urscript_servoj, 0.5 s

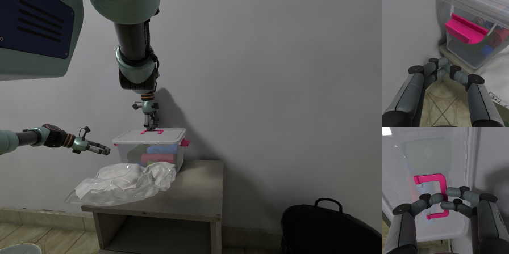R joints 55 -12 37 -8 -88 22, 678 -119 173, 8 -2 -100, 98 -21 8, 0, tips 0 -13 132, 12 9 132, -12 -2 126. L joints 24 3 56 61 -57 10, 649 107 86, 49 -69 -53, -82 -57 0, 0, tips 0 5 145, 12 -3 146, -12 -5 146. Torso joints 546. Base. Camera -198 -315 388, 97 1 -23, 0 -100 -6
servoj([0.9682, -0.2086, 0.6429, -0.1475, -1.5439, 0.3758]) # right
rq_move(255) # right
set_thumb([0.000, -0.013, 0.132]) # right
set_index([0.012, 0.009, 0.132]) # right
set_middle([-0.012, -0.002, 0.126]) # right
servoj([0.4191, 0.0602, 0.9810, 1.0682, -0.9936, 0.1679]) # left
rq_move(255) # left
set_thumb([0.000, 0.005, 0.145]) # left
set_index([0.012, -0.003, 0.146]) # left
set_middle([-0.012, -0.005, 0.146]) # left
set_torso([0.546])
set_base([0.000, 0.000, 0.0000])

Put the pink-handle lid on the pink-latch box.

servoj([0.9704, -0.2072, 0.6107, -0.1517, -1.5082, 0.3884]) # right
set_thumb([0.000, 0.004, 0.121]) # right
set_index([0.012, -0.005, 0.125]) # right
set_middle([-0.012, -0.005, 0.125]) # right
servoj([0.4199, 0.0601, 0.9796, 1.0682, -0.9934, 0.1676]) # left
set_thumb([0.000, 0.003, 0.145]) # left
set_index([0.012, -0.002, 0.146]) # left
set_middle([-0.012, -0.004, 0.145]) # left
set_base([0.000, 0.000, 0.0004])
